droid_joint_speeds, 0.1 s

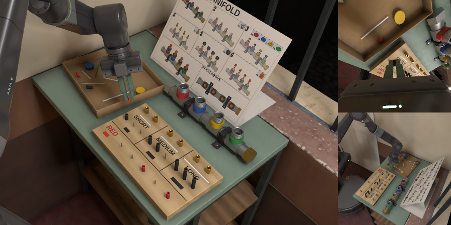R joints -13 57 72 -18 66 -8, 616 2 84, -17 -33 -93, 53 -82 19, 8. Torso joints 471. Base. Camera -67 -443 855, 63 29 -72, 47 -88 7

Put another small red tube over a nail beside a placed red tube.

[0.03, -0.07, 0.39, -0.29, 0.20, -0.19, 1.00, 0.000, 0.000, 0.000, 0.00]
